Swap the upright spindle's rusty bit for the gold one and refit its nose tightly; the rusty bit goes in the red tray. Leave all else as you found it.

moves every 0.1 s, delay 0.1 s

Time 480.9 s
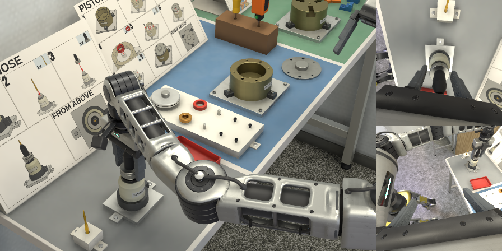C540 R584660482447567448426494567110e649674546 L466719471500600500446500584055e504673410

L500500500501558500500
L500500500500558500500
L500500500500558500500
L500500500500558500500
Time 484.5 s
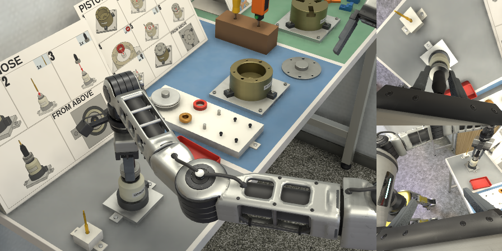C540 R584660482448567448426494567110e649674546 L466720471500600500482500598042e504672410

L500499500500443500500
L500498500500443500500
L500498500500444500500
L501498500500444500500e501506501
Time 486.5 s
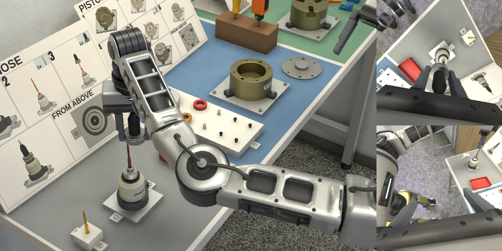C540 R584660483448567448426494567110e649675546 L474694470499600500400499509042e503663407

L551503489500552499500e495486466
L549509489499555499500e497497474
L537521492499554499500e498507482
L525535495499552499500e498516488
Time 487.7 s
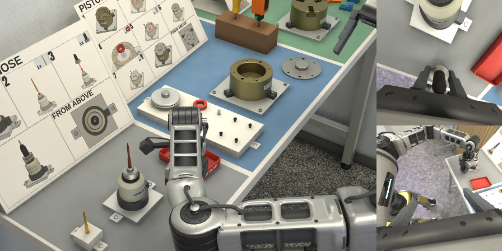C540 R584659483448567448426494567110e649675546 L497738465501600500546500589042e502677393

L500516500500510501500e501506501
L500507500e500501501
L500502500500500500500
hold
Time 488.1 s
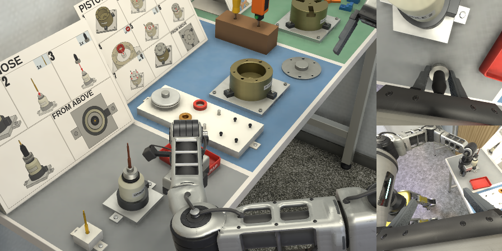C540 R584660482447567448426494567110e649675546 L497744465500600500557500582042e502680393

hold
L500500500500500500518
hold
hold
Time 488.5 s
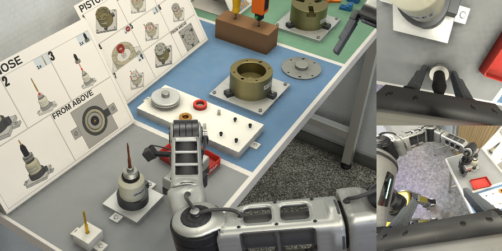C540 R584660482447567448426494567110e649675546 L497744465500600500557500582060e502680393

hold
L500496500
L500489500
L500475500
L500460499
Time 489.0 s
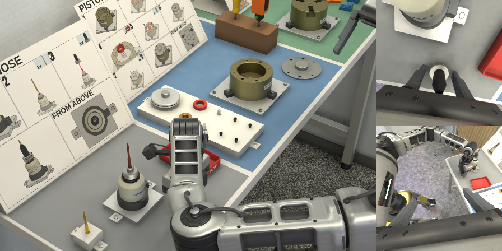C540 R584660482448567448426494567110e649675546 L497740465500600500557500582060e502678393

L499450500
L498445500501500501500
L492447501504500507493
L483454501510500515500
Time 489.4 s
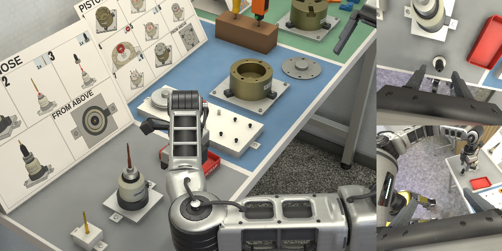C540 R584660483448567448426494567110e649675546 L496719465498600502557500582060e501669391

L473467502515500522491
L465481503519500528500
L461490503521499531492
L463495503520500530500
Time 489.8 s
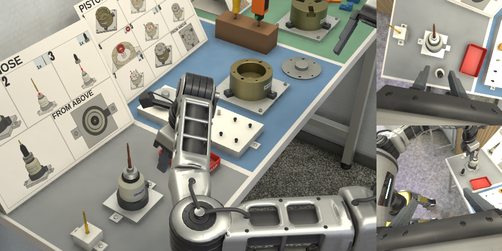C540 R584660482448567448426494567110e649675546 L484707466464590525557500582036e502668379

L468500505516500524494
L474507507511501516500
L479512509506501508497
L482515510503500503500
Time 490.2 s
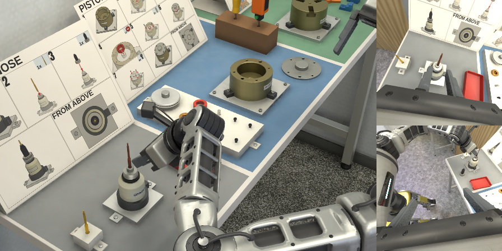C540 R584660483447567448426494567110e649675546 L471708468440568542557500582027e504672373

L486515509e498502510
L491511506e499501507
L495505503
hold
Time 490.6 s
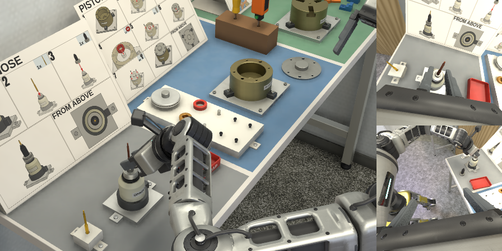C540 R584659483447567448426494567110e649674546 L466713471439567543557499582027e503673376

hold
hold
hold
L500499500500500500473
hold
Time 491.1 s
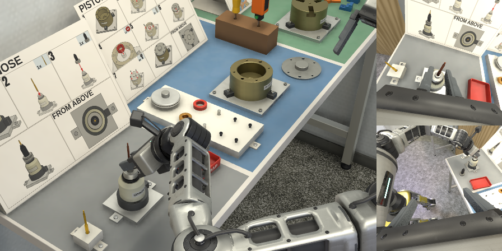C540 R584660482447567448426494567110e650674546 L465713472439567543557500582027e503673376

hold
hold
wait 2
L500498500
L500495500
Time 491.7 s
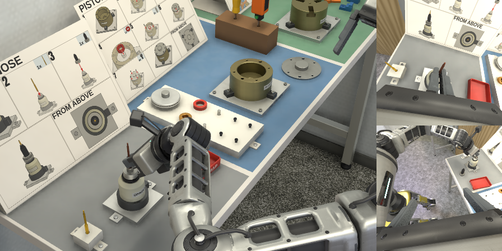C540 R584660482447567448426494567110e649674546 L465713472439567543557500582005e503673376

L500489500
L500482500
L500477500499500500500
L501476501498502501500
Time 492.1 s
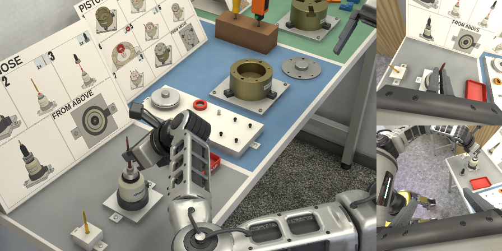C540 R584660482447567448426494567110e649674546 L465706472439567542557500582005e503671376

L504480505493508504500
L507487509485516508500
L511494514478525512500
Re499500500 L514498517472532515500e497487517
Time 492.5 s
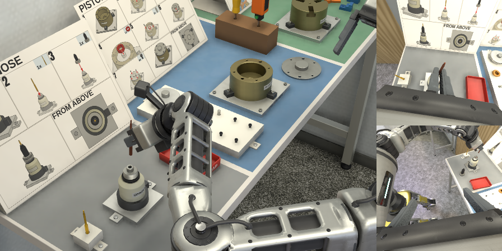C540 R584660482448567448426494567110e649674546 L468700475441569542573522565005e502667380

L517500519470536516500e498485519
L517501519470538517500e499485520
L517501519470539517500e500486520
L517501519470539517500e500488521
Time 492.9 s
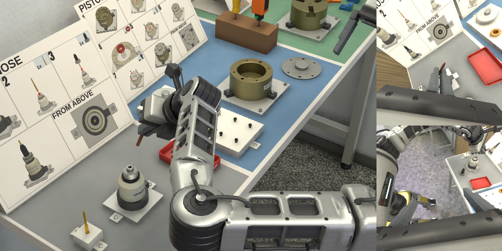C540 R584660482448567448426494567110e649675546 L475700483446573542581558502005e502661388

L517500520471540517500
L517501520472541516500
L516502519473541516500
L517503519474542517500
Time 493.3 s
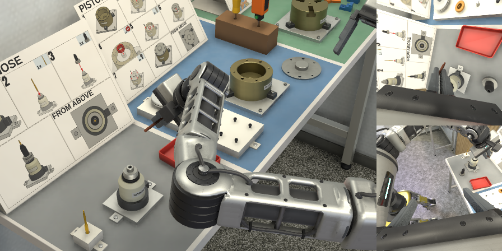C540 R584660482447567448426494567110e649674546 L483700491452578540547561436005e502657397

L517510519475542517500
L517520519475543516500
L517531520476543516500
L517540519477544516500
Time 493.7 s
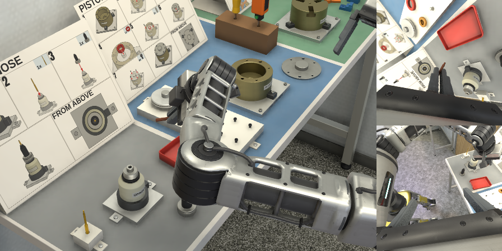C540 R584660482447567448426494567110e649674546 L490708500458582539483535408005e504656407

L516543518479542515500e506506526
L514542516481537513500e507507525
L510534512486528510500
L506524506492516506500
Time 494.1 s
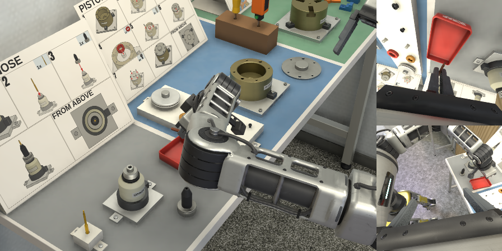C540 R584660483448567448426494567110e649675546 L496726507463585538433504426005e506659417

L502513502497507503500
L501505501
hold
L500500500
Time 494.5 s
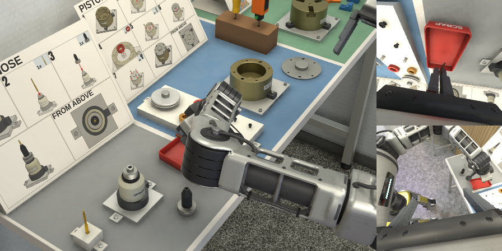C540 R584660482448567448426494567110e649675546 L496729507463585538428500430005e507661418

hold
L500502500
L500505500
L500510499
L500516499
L499520500
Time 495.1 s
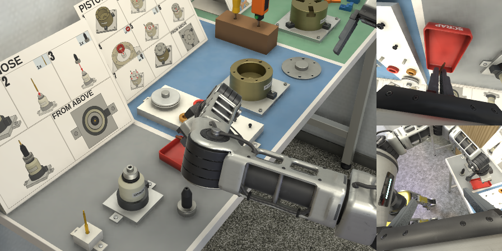C540 R584660482447567448426494567110e649675546 L496731507463585538428500430005e507662418

L499521500
L500519499500501500500
L500513500
L500507500
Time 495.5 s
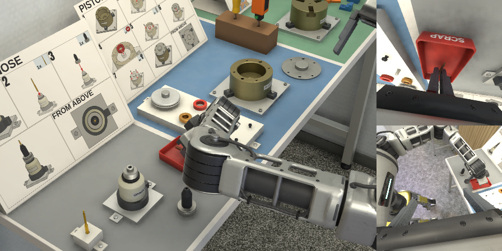C540 R584660483447567448426494567110e649675546 L496741507463585538428500431005e507667420

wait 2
L500500500
hold
L500500500500500500511
L500499500
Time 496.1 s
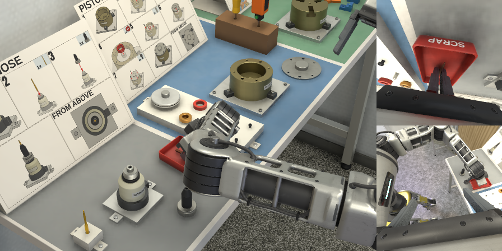C540 R584660482447567448426494567110e649675546 L496742507463585538428500431005e507668420

L500497500500500500510
L500496500
L500492500
L500485500
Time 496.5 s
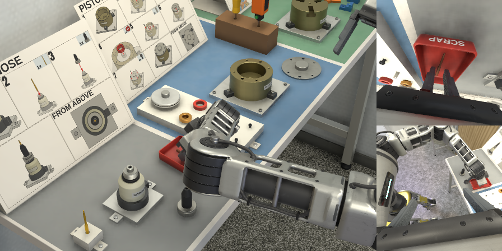C540 R584660482447567448426494567110e649675546 L496740507463585538428500431020e507667419

L498472497502496499500
L495458492504490497500
L488448484509480493503
L481445474516468488500
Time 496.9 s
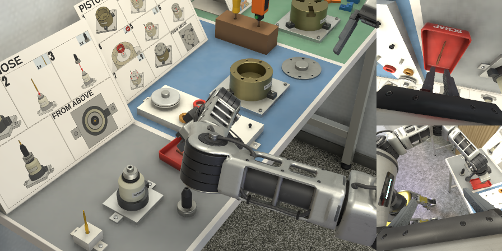C540 R584660483448567448426494567110e649675546 L495726505462584538435505424021e505659413

L475453466521459485500
L472467463524455484500
L472482463525454483503
L472493462526455483500e497508458
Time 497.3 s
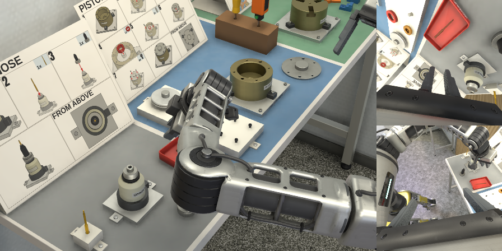C540 R584660482447567448426494567110e649675546 L484709490456581540493541409026e502658395

L472498462527455483500e500509460
L472500462528456483500
L472500462529456482504
L472499462530457482500
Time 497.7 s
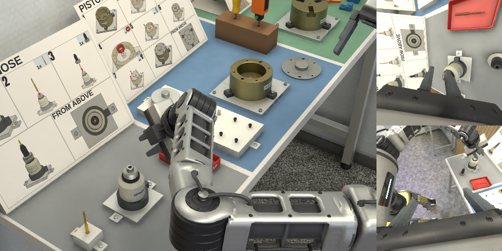C540 R584660483447567448426494567110e649675546 L472708474450576541557564449030e503662378

L473500462531458482500
L473501462532458482500
L472508462533459482504e513507468
L472521462533460482500
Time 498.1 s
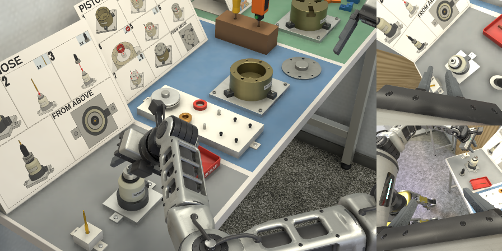C540 R584660482448567448426494567110e649675546 L460708458444571542583551524034e507667362

L474535464532463483500
L476546469529467485500
L480545478522475488500
L484535490513486493500
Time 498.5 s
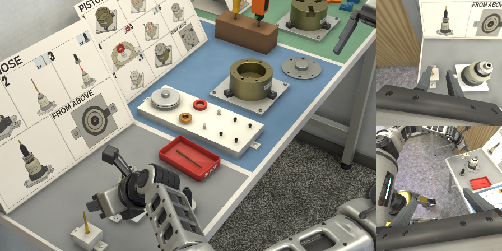C540 R584660482447567448426494567110e649675546 L449724444439567543564509577034e510672355

L488523500506494497495
L489516506
L491511507
L494507505
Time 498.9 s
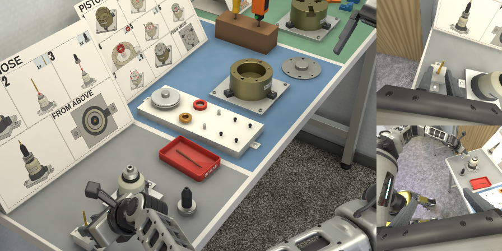C540 R584660482447567448426494567110e649675546 L444733444438566543557500582029e509675358

L496504502
hold
hold
hold
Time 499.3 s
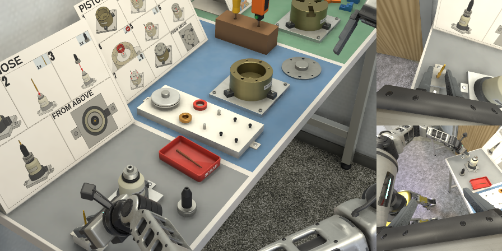C540 R584660482447567448426494567110e649675546 L442735445438566543557500582029e508676361

L500499500500500500471
hold
hold
hold
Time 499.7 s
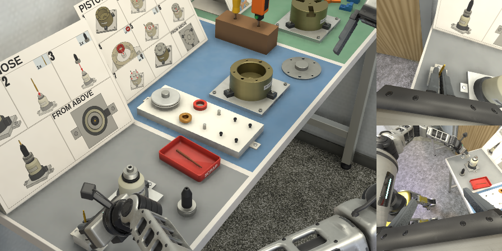C540 R584660482447567448426494567110e649675546 L442735445438566543557500582005e508676361

L500499500
L500496500
L500489500
L501480500
L501470500
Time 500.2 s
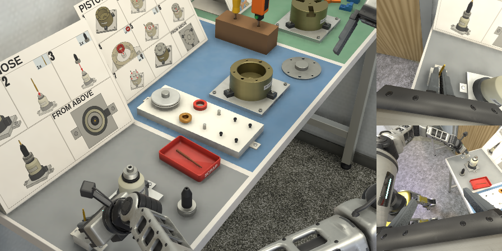C540 R584660482448567448426494567110e649675546 L443731445438566543557500582005e509675359

L500461500
L500455501e501485495
L503453504
L509458511
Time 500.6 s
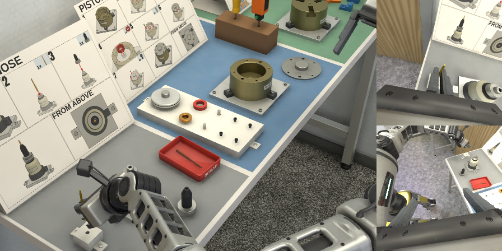C540 R584660482448567448426494567110e649674546 L443714445438566543557500582005e509669358

L516468521
L523480530
L527490536
L529497538
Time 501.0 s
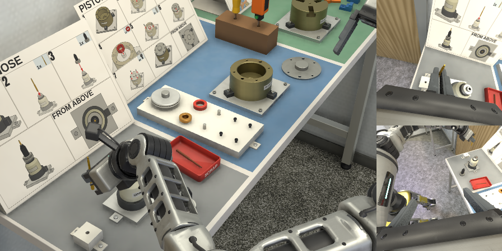C540 R584660482448567448426494567110e649675546 L451702455438566543557500582005e506668364

L530501538e490498529
L526504533
L519508525
L512511515
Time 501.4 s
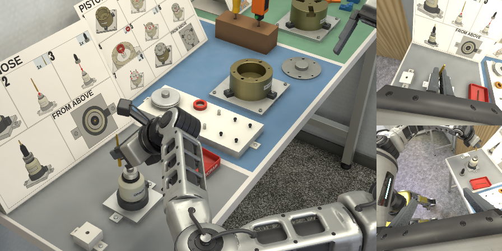C540 R584660483447567448426494567110e649674546 L462703470438566543557500582005e503668375

L506510507
L502506502
L500503500
hold
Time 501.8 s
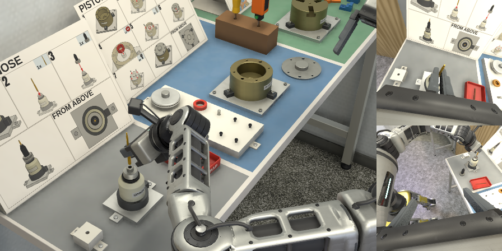C540 R584660482447567448426494567110e649674546 L465706472438566543557500582005e503669377

hold
hold
L500502500
L500505500
L500508500
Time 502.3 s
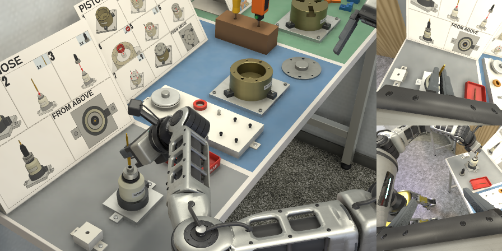C540 R584660482447567448426494567110e649674546 L464707472438566543557500582005e503670377

L500509500
L500510500
L500512500
L500509500
